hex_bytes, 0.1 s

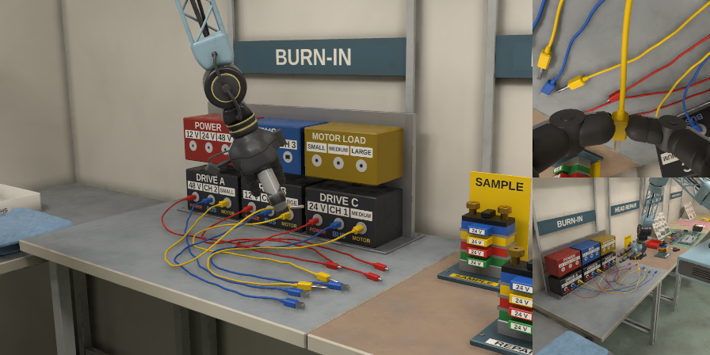R 20 342 1357, 37 92 13, -15 -8 99, 7, tips 0 -17 157, 30 125 156, 0 13 159, -30 127 155. Camera 1330, -1 20 98, 100 3 0

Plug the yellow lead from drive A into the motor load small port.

78F8BE7D17A5810730FFF800800800800800800800800800800800800
